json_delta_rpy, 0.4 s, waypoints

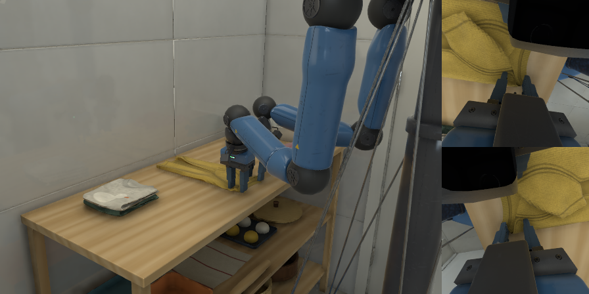R 391 -59 19, 3 13 -99, 100 0 3, 34. L 391 44 17, 3 -12 -99, -100 0 -3, 34. Base. Camera -241 1050 526, 54 -78 -31, -82 -58 2

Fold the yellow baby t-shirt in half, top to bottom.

{"right": {"position": {"x": 0.7, "y": 0.7, "z": -2.7}}, "left": {"position": {"x": 0.1, "y": 0.1, "z": -3.2}, "rotation": {"roll": 0.0, "pitch": 0.1, "yaw": 0.0}}, "base": {"forward": 0.0, "left": -0.1, "turn_left": 0.0}}
